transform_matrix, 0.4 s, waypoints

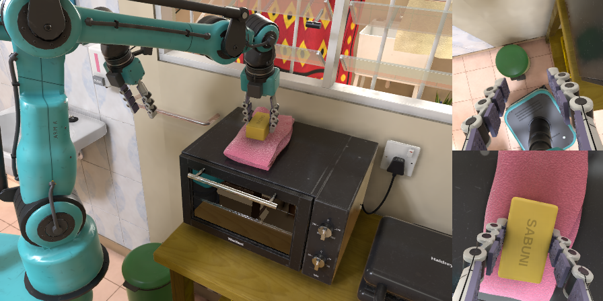R 414 -555 323, 25 -6 -97, -23 -97 0, 50. L 423 -230 330, 32 -12 -94, -36 -93 0, 51. Camera -456 -592 784, 84 12 -54, 15 -99 1
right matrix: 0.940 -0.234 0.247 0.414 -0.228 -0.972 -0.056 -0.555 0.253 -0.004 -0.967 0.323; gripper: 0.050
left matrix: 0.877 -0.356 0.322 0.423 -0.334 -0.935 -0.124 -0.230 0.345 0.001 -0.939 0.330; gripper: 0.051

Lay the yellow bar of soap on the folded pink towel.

right matrix: 0.940 -0.234 0.247 0.423 -0.227 -0.972 -0.056 -0.558 0.253 -0.003 -0.967 0.307; gripper: 0.038
